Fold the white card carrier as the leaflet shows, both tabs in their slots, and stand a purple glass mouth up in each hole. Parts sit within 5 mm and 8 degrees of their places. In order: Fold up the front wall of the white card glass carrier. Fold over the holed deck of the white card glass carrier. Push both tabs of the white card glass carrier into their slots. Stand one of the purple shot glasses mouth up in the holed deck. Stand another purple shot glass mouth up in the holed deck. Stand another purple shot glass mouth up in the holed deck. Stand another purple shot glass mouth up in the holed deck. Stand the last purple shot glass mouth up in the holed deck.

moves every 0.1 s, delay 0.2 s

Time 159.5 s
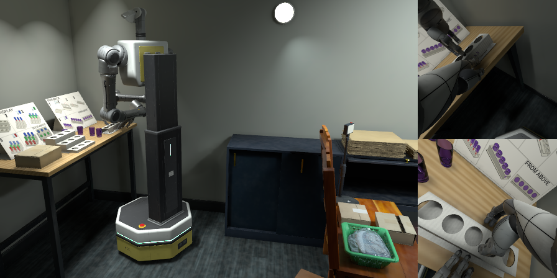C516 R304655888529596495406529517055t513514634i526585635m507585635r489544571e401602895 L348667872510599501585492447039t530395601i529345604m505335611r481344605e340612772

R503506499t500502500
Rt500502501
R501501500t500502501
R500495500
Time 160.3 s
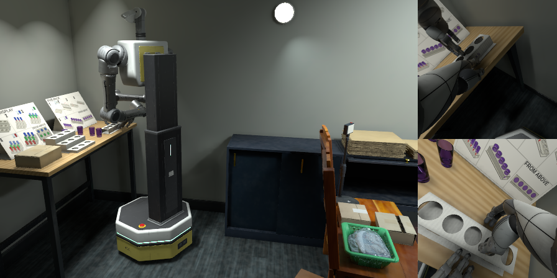C516 R305653888528596495406529517052t513517634i526585635m507585635r489544571e402602895 L348667872510599501585492447039t530395601i529345604m504335611r481344605e340612773

Rt500499500
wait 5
R499499500 Lm500518516
hold
hold
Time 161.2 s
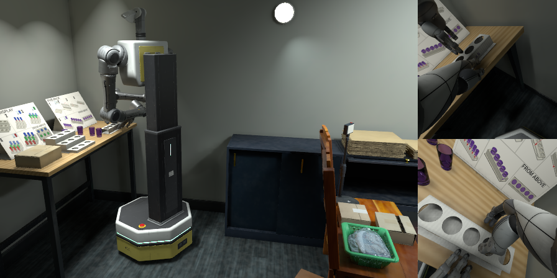C516 R304652888528596495406529517053t513516634i526585635m507585635r489544571e401602895 L348667872510599501585492447039t530395601i529345604m505335610r481344605e340612772

R500498499 L501505498
R499487499 L501500498
R497474500 L501493498
R497469500 L501489498m500516514
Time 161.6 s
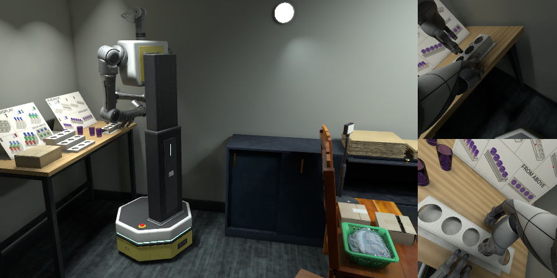C516 R304651888528596495406529517053t513516634i526585635m507585635r489544571e401601895 L348666872511599501585492447039t530395601i529345604m505335611r481344605e340612773

R498473499 L501486497r500499500
R499484499 L506480497
L511472497m500494495r500499499e496498507
R500498499 L514470497m500485487e489496510
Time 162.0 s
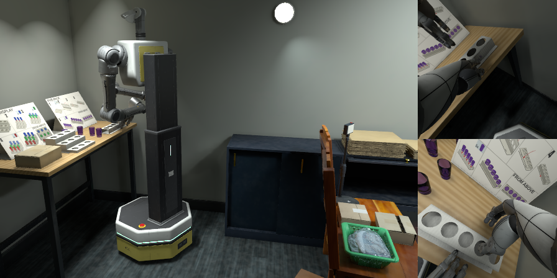C516 R303640889528596495406528517053t513516634i526585635m507585635r489544571e399600898 L348661871514599499584487447031t530395601i529345604m505351625r481344606e340612773

L511474497m500485486e492496509
L507484498m500491491e498498506
hold
hold
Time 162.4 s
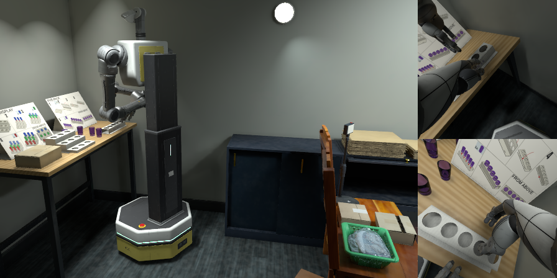C516 R303639889528596495406529517053t513516634i526585635m507585635r489544571e398599898 L353650871515599499584486447038t530395601i529345604m505337612r481343605e338612775

hold
hold
Lt497510510i500505506m500502502r500502502
Lt491540529i499518517m501514512r501522517
Lt484577535i498527523m502530520r504578521
